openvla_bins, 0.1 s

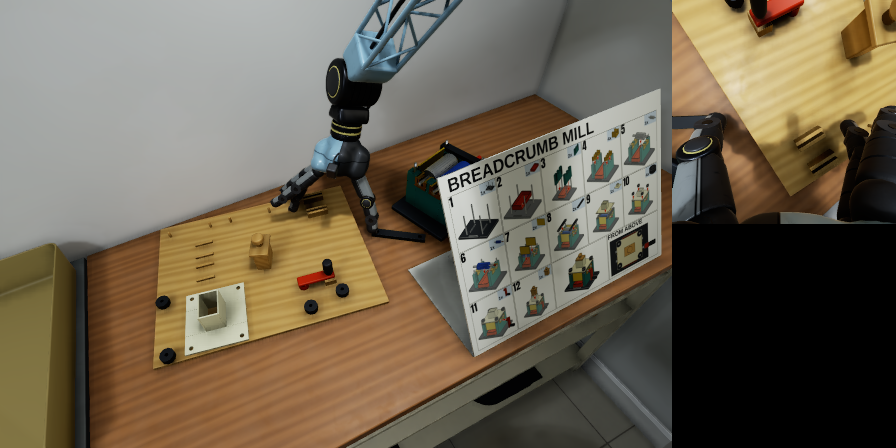R -8 -23 846, -14 85 50, -95 -25 16, 152, tips 0 -92 176, 30 122 159, 0 90 178, -30 125 157. Base. Camera 653, -8 -67 -74

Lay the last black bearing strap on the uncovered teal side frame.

127 123 133 128 128 128 255 128 128 128 128 128 128 128 128 128 128 128 128 128 128 128
